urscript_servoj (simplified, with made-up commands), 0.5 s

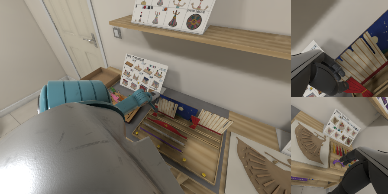R joints 10 26 14 133 31 -105 8, 395 -340 1074, 0 0 -100, 100 0 0, 96, tips 15 -12 123, 21 106 124, 4 106 125. L joints -18 27 18 113 9 -54 30, 380 472 917, 18 10 -98, -86 -46 -20, 14, tips 15 -32 125, 21 -61 125, 5 -61 125. Torso joints 428. Base. Head 60 45. Camera 74 70 1487, 35 61 -71, 87 -50 0
right: servoj([0.1752, 0.4555, 0.2523, 2.3268, 0.5360, -1.8268, 0.1437])
right: rq_move(0)
right: set_thumb([0.015, -0.012, 0.123])
right: set_index([0.021, 0.106, 0.124])
right: set_middle([0.004, 0.106, 0.125])
left: servoj([-0.3062, 0.4677, 0.3079, 1.9795, 0.1492, -0.9483, 0.5181])
left: rq_move(218)
left: set_thumb([0.015, -0.032, 0.125])
left: set_index([0.021, -0.061, 0.125])
left: set_middle([0.005, -0.061, 0.125])
set_torso([0.428])
set_base([0.000, 0.000, 0.0000])
set_head([1.0461, 0.7924])

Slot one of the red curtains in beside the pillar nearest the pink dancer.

left: servoj([-0.2786, 0.4708, 0.2806, 1.8929, 0.1698, -0.9230, 0.5050])
left: rq_move(251)
left: set_thumb([0.015, -0.040, 0.125])
left: set_index([0.021, -0.056, 0.125])
left: set_middle([0.004, -0.054, 0.125])
